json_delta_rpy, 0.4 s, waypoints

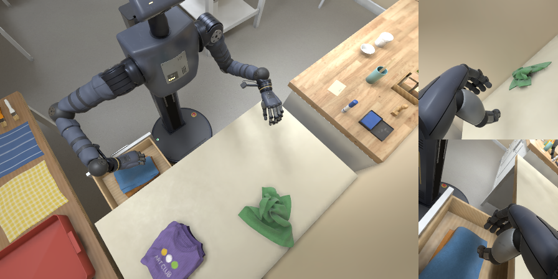R 230 -384 853, -8 3 -100, 9 100 2, 35, tips 15 23 124, 21 73 125, 4 73 125, -13 73 122, -28 75 109. L 521 235 986, 58 -27 -77, -70 33 -64, 46, tips 15 -16 124, 21 -77 125, 4 -78 125, -12 -78 122, -28 -80 109. Base. Camera 683 -291 1839, -29 26 -92, 63 77 2

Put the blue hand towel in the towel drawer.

{"right": {"position": {"x": -31.2, "y": 57.1, "z": -108.5}, "rotation": {"roll": -14.9, "pitch": 2.5, "yaw": 1.2}, "grip": 0.37, "thumb": {"thumb_x": 0.0, "thumb_y": -1.7, "thumb_z": 0.0}, "index": {"index_x": 0.5, "index_y": -0.2, "index_z": -0.1}, "middle": {"middle_x": 0.0, "middle_y": -0.8, "middle_z": 0.5}, "ring": {"ring_x": 0.0, "ring_y": 0.1, "ring_z": 0.0}, "little": {"little_x": 0.1, "little_y": 0.5, "little_z": 0.0}}, "left": {"position": {"x": 0.1, "y": -0.1, "z": -0.1}, "thumb": {"thumb_x": -0.1, "thumb_y": -0.1, "thumb_z": 0.0}, "index": {"index_x": 0.2, "index_y": 0.0, "index_z": -0.4}, "middle": {"middle_x": -0.1, "middle_y": 0.6, "middle_z": 0.3}, "ring": {"ring_x": 0.2, "ring_y": 0.8, "ring_z": -0.2}, "little": {"little_x": 0.1, "little_y": 0.0, "little_z": 0.0}}, "base": {"forward": 0.2, "left": 0.0, "turn_left": 0.0}}
